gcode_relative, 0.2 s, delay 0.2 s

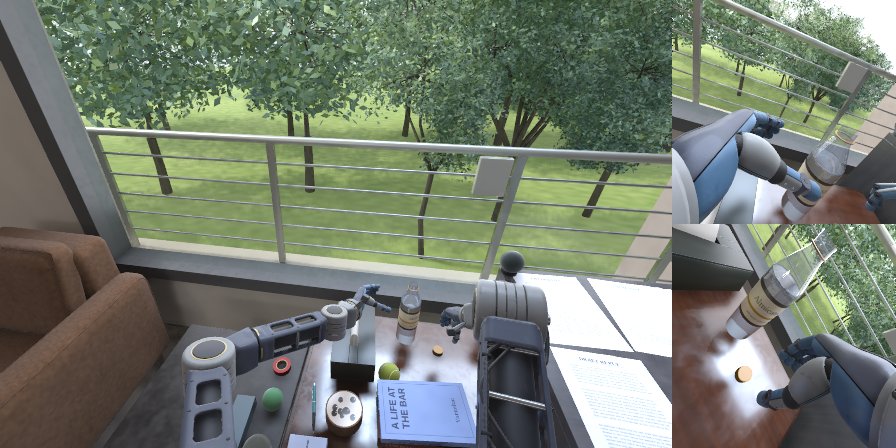R 865 -219 137, 0 0 -100, 94 34 0, 50, tips 12 8 105, 18 71 106, 4 70 105, -11 71 102. L 891 -4 217, 37 -86 -34, -92 -39 0, 81, tips 13 11 103, 18 -89 104, 3 -90 105, -10 -90 102. Camera 152 15 921, 85 15 -51, 17 -99 0

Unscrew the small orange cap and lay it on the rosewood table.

T1 G91 G1 X-0.2 Y-0.2 Z1.0 A0.0 B0.0 C0.0 S50.4
T2 G91 G1 X-0.5 Y0.7 Z-0.4
